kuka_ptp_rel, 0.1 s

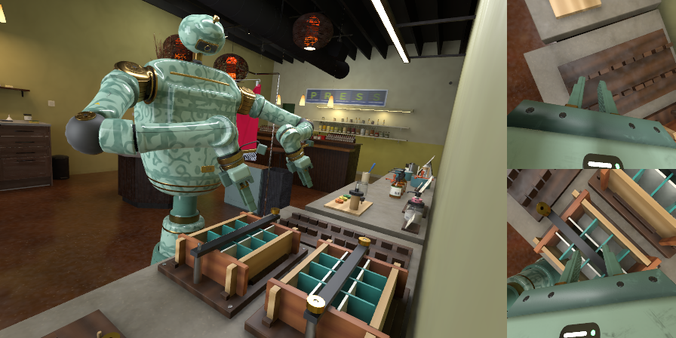R joints 58 37 -69 109 -141 84 -23, 447 -73 1018, 19 41 -89, 90 -43 0, 39. L joints 65 55 -84 127 98 -139 8, 378 317 1019, 22 48 -85, 91 -42 0, 24. Torso joints 444. Base. Camera 929 -568 1245, -68 71 -18, 70 70 10

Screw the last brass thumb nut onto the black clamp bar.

R: PTP_REL {A1 0.32, A2 2.40, A3 -0.16, A4 -0.78, A5 1.10, A6 0.46, A7 -1.70}
